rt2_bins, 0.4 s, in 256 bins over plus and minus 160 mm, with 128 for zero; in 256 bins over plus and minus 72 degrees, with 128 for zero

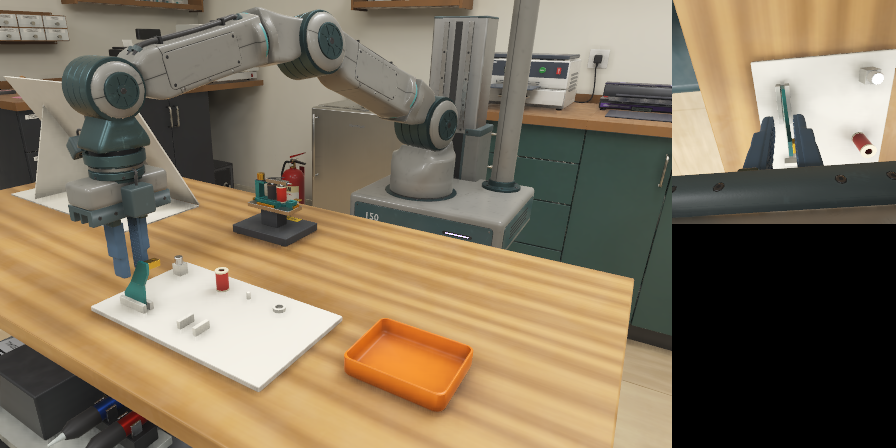R 745 -119 73, 0 0 -100, -100 0 0, 18. Base. Camera 1090 413 353, -79 -50 -36, -54 84 1

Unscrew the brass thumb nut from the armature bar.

0 117 126 155 128 128 109 193 128 128 128
